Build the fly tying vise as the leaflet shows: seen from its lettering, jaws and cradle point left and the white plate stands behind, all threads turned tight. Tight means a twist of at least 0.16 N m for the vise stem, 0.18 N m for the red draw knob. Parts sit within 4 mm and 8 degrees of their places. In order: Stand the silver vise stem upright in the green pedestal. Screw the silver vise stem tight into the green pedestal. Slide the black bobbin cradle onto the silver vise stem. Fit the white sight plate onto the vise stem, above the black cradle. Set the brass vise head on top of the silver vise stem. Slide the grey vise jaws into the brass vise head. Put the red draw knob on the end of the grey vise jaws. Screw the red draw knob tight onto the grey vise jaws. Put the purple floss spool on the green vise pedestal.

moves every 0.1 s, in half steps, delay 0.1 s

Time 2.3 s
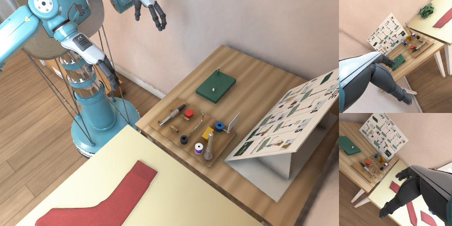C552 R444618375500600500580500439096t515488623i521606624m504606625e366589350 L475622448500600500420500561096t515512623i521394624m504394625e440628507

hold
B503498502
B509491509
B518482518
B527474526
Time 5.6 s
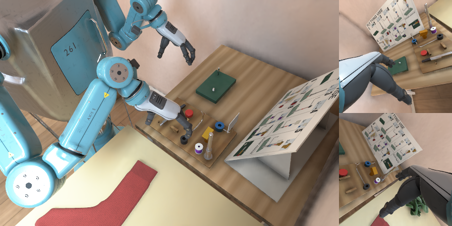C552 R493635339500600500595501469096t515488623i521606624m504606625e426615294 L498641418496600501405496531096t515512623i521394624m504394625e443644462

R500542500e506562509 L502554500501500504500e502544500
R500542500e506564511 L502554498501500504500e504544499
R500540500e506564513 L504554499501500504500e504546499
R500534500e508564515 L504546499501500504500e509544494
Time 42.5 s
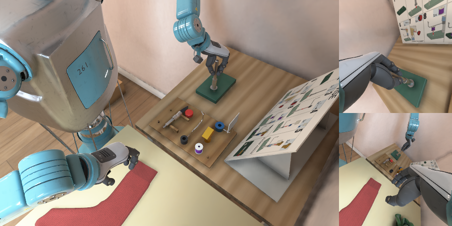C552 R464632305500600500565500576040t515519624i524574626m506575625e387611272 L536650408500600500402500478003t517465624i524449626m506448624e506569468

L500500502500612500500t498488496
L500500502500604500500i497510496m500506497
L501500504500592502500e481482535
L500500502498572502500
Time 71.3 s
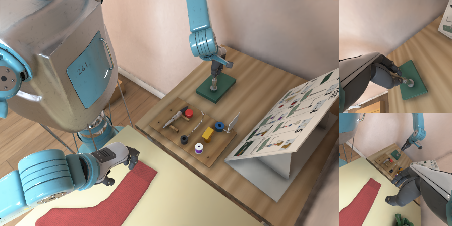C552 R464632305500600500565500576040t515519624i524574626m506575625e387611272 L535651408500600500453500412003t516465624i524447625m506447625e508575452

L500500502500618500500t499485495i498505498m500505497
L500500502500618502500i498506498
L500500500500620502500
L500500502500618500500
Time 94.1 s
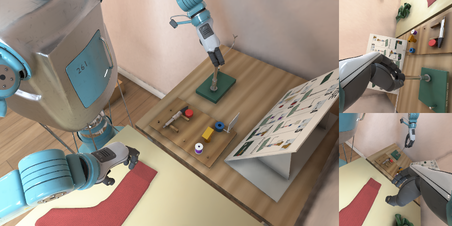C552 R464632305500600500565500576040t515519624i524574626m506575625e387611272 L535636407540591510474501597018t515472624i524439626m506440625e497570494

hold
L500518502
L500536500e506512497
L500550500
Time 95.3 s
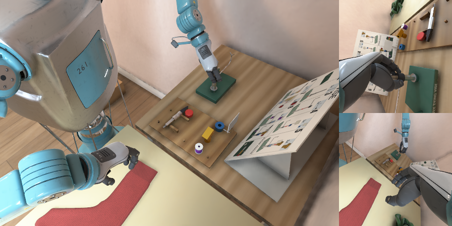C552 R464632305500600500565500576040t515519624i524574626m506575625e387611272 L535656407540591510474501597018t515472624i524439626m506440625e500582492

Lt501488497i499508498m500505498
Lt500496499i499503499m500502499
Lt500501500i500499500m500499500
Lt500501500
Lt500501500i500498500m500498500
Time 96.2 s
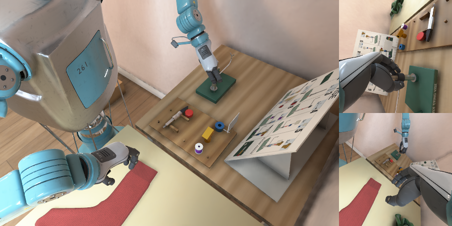C552 R464632305500600500565500576040t515519624i524574626m506575625e387611272 L535656407540591510474501597029t515477624i524433626m506433625e500582492

L500500500t500504500
Li500497500m500497500
hold
L500496500
L500472500
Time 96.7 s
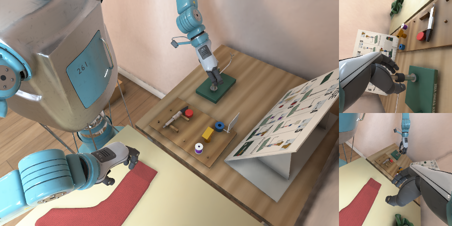C552 R464632305500600500565500576040t515519624i524574626m506575625e387611272 L535656407540591510474501597044t515483624i524423625m506424625e500582492

L500442500e493462507
L500414500e487440510
L500402498498498500500
L501410492494490503500
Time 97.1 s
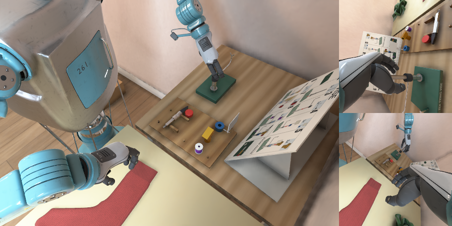C552 R464632305500600500565500576040t515519624i524574626m506575625e387611272 L535648407540591510474501597044t515483624i524423625m506424625e499575493

L501434482489480508500
L505478465482464511500
L505520453476452514500
L504544449472446515500e533544450
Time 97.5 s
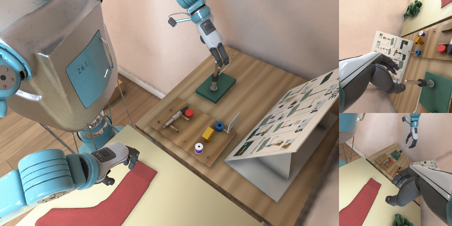C552 R464632305500600500565500576040t515519624i524574626m506575625e387611272 L535632403534594508460507591044t515483624i524423625m506424625e498569492

L504546449470446515500e530544445
L502546449470446515500
L502546449470446515500
L502548449470444513500
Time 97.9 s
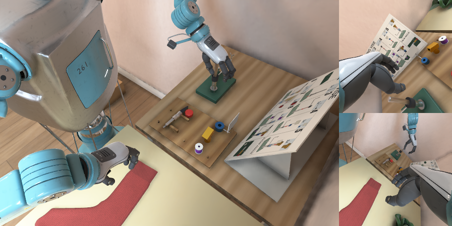C552 R464632305500600500565500576040t515519624i524574626m506575625e387611272 L535641392522598499427517566044t515483624i524423625m506424625e505579480

L502546451470444515500
L500546451470446515500e508554438
L500546451472446515500e503552433
L500548449472446515500e499554431
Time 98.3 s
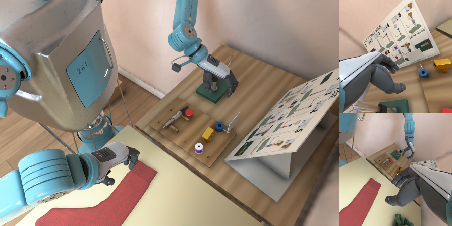C552 R464632305500600500565500576040t515519624i524574626m506575625e387611272 L535651381514598485406518528044t515483624i524423625m506424625e508591467

L500548449470446515500e494558434
L501546453472448513500e488556437
L501542457474452512500e485550442
L500534464479460509500
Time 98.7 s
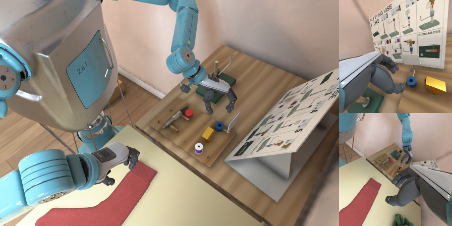C552 R464632305500600500565500576040t515519624i524574626m506575625e387611272 L535661370512595470401508487044t515483624i524423625m506424625e507603453

L500524474485472508500
L500512486490484504500
L499504496496494501500
hold
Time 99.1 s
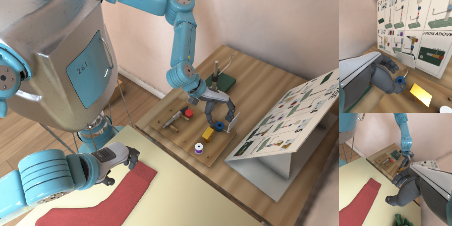C552 R464632305500600500565500576040t515519624i524574626m506575625e387611272 L535666364514592462406500466044t515483624i524423625m506424625e504609445

hold
hold
L500516502
L501530504
L501536504
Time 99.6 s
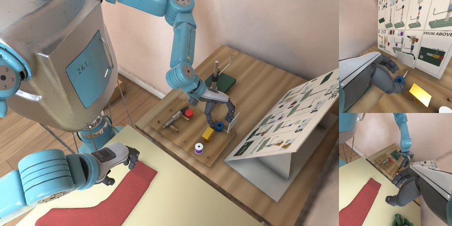C552 R464632305500600500565500576040t515519624i524574626m506575625e387611272 L535667364514591462407500464044t515483624i524423625m506424625e504610445

L500528500500502500500
L498518500
L500506500
hold
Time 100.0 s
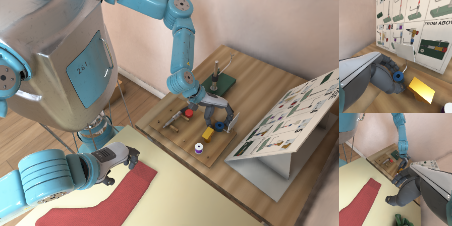C552 R464632305500600500565500576040t515519624i524574626m506575625e387611272 L535673365514591462406500465044t515483624i524423625m506424625e503613445

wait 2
Lt500494500i500505500m500504500
hold
Li500505500m500504500
Lt500496500i500505500m500504500
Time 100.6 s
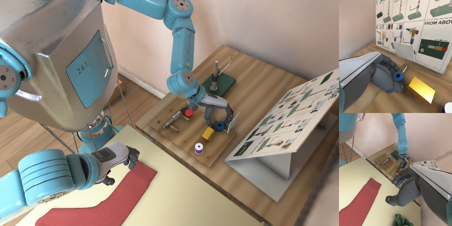C552 R464632305500600500565500576040t515519624i524574626m506575625e387611272 L535674365514591462406500465040t515480624i524425625m506425625e502613445

Lt500496500i500505500m500504500
Lt500496500i500505500m500499500
Lt500496500i500505500m500499500
Lt500499500i500501500m500501500
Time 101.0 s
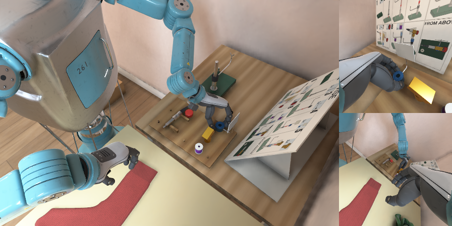C552 R464632305500600500565500576040t515519624i524574626m506575625e387611272 L535673365514591462406500465030t515475624i524432625m506428625e503613445

Lt501491498i499505499m500506499
Lt502483495i499508497m500510497
Lt503477492i498512496m499512496
Lt503479493
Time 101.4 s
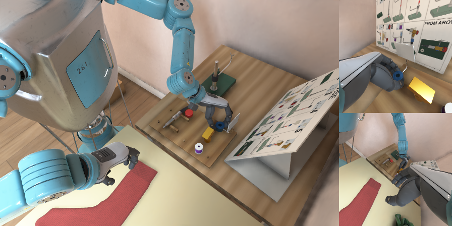C552 R464632305500600500565500576040t515519624i524574626m506575625e387611272 L535673365514591462406500465026t515472624i524433626m506431625e503613445

L500490500t502479493i498513496m500509497
L500474500i499514496e508482501
L501452506e511470508
L502434514e515464518
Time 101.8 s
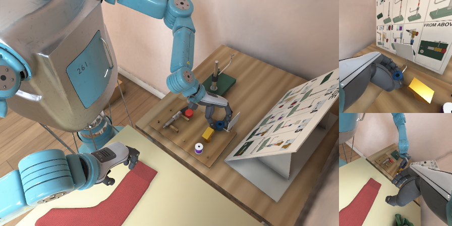C552 R464632305500600500565500576040t515519624i524574626m506575625e387611272 L535672365514591462406500465024t515471624i523433625m506432624e503612445

L501424530e516462534
L500426551e516460552
L501430567
L500434575
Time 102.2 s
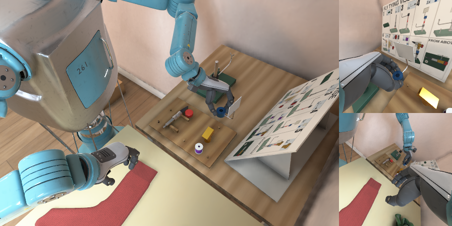C552 R464632305500600500565500576040t515519624i524574626m506575625e387611272 L535656371514591462406500465024t514471624i525434625m507432624e506604453

L500436579500498500500
L500438579e496462578
L500438579t504479493e492460578
L500438579e486462577
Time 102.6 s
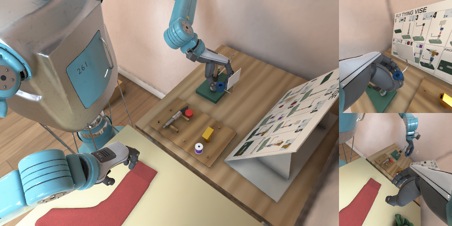C552 R464632305500600500565500576040t515519624i524574626m506575625e387611272 L535643387515591462407500464024t514471624i525434625m507432624e507597469

L500442577
L500444573
L499466559
L500496538
